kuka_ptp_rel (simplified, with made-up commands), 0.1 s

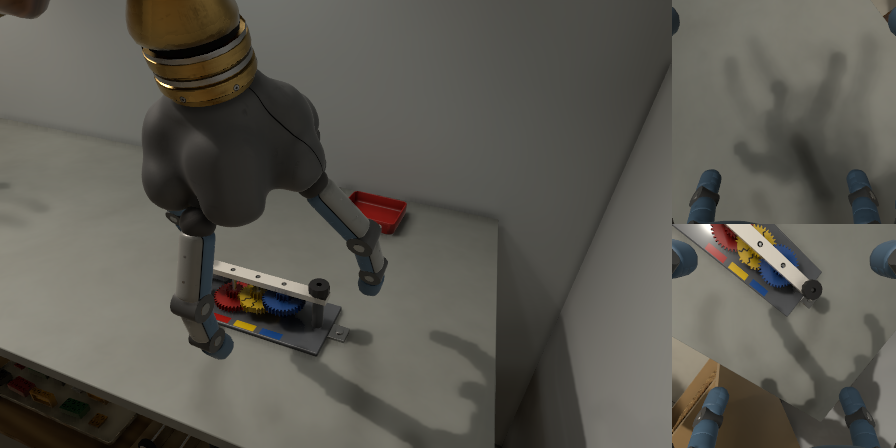R joints 76 3 -17 109 20 -99 41, 429 -644 156, 38 -2 -92, -6 -100 0, 173, tips 0 -96 179, 96 0 179, 0 96 179, -96 0 179. L joints 78 12 -84 98 59 -98 30, 515 76 134, -13 -71 -69, -94 -12 31, 195, tips 0 110 179, 110 0 179, 0 -110 179, -110 0 179. Torso joints 524. Base. Camera 142 -796 374, 82 26 -50, 34 -94 6

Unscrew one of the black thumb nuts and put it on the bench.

R: PTP_REL {A1 -1.48, A2 0.38, A3 -0.64, A4 -0.32, A5 -2.87, A6 0.51, A7 7.36}
R: GRIP(158.8)
R: SET_thumb({thumb_x 0.0, thumb_y 2.1, thumb_z 0.0})
R: SET_index({index_x -2.4, index_y 0.0, index_z 0.0})
R: SET_middle({middle_x 0.0, middle_y -2.4, middle_z 0.0})
R: SET_ring({ring_x 2.5, ring_y 0.0, ring_z 0.0})
